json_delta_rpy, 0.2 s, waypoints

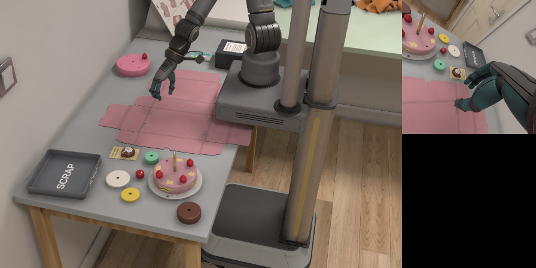R 333 234 168, 0 -1 -100, 57 82 0, 34, tips 13 16 105, 18 63 106, 4 62 105. Base. Camera -126 1564 1120, 19 -76 -62, -97 -25 1

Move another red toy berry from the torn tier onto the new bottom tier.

{"arm": {"position": {"x": -69.9, "y": 128.8, "z": 0.2}, "rotation": {"roll": 0.4, "pitch": 0.0, "yaw": 0.1}, "thumb": {"thumb_x": 0.2, "thumb_y": 0.3, "thumb_z": 0.0}, "middle": {"middle_x": 0.0, "middle_y": 0.1, "middle_z": 0.0}}, "base": {"forward": -0.3, "left": 0.6, "turn_left": 0.0}}
